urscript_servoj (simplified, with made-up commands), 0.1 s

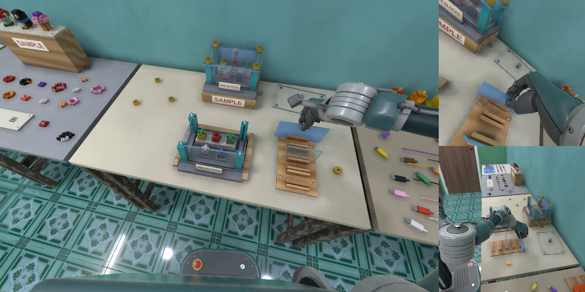R joints 110 69 -124 122 49 -59 78, 511 -258 79, 1 0 -100, 98 -19 1, 0, tips 15 41 124, 24 54 125, 6 55 125, -10 41 65, -21 39 59. Torso joints 613. Base. Head 2 57. Camera 123 -2 541, 55 2 -84, 4 -100 0
servoj([1.9124, 1.1983, -2.1653, 2.1207, 0.8608, -1.0383, 1.3621])
rq_move(255)
set_thumb([0.015, 0.041, 0.124])
set_index([0.024, 0.054, 0.125])
set_middle([0.006, 0.055, 0.125])
set_ring([-0.010, 0.041, 0.065])
set_little([-0.021, 0.039, 0.059])
set_torso([0.613])
set_base([0.000, 0.000, 0.0000])
set_head([0.0378, 0.9908])

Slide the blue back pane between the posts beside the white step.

servoj([1.9151, 1.1997, -2.1638, 2.1220, 0.8645, -1.0407, 1.3592])
set_thumb([0.017, 0.058, 0.117])
set_index([0.022, 0.045, 0.122])
set_middle([0.005, 0.047, 0.122])
set_ring([-0.010, 0.041, 0.062])
set_little([-0.020, 0.040, 0.056])
set_head([0.0360, 0.9908])
